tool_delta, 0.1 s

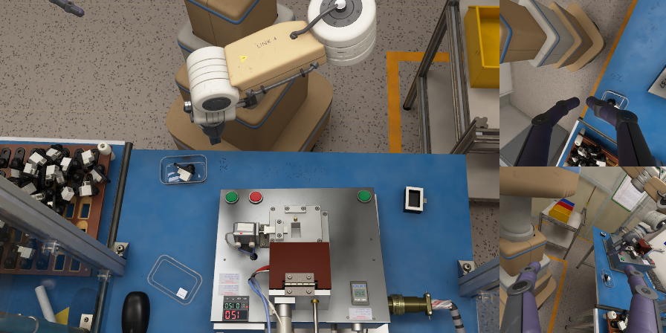R -385 786 702, 88 43 -21, -3 -40 -92, 126, tips 0 -74 146, 0 74 147. L -158 920 477, -19 92 34, 29 38 -88, 9, tips 0 13 146, 0 -12 146. Camera 1063, -7 92 38, 100 8 0

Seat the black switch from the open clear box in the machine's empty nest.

R500500500500500500500 L479509512489506526499t500499500i500500500
